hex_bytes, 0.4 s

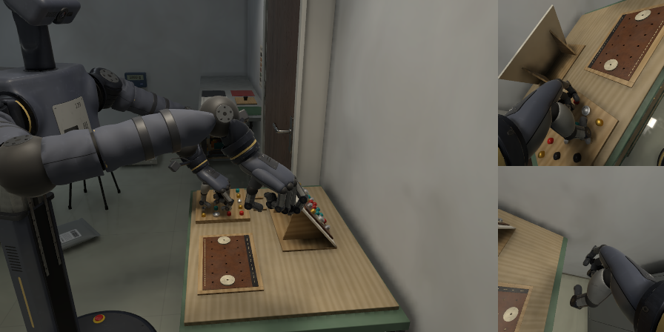R 52 372 640, 0 100 0, 98 0 -20, 28, tips 16 17 107, 16 77 108, 6 43 74, -10 40 66, -21 39 59. L -99 581 1027, 0 100 0, -93 0 36, 22, tips 16 -21 107, 17 -72 108, 6 -44 74, -10 -40 66, -21 -39 60. Base. Camera 625, 0 39 92, 100 -1 0

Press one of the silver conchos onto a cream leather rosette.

800800800800800800B458008008008008008008008008008008008008008008008007FC85D800800800CD680B7EE80080281D7F9800800800800800800800800800800800800
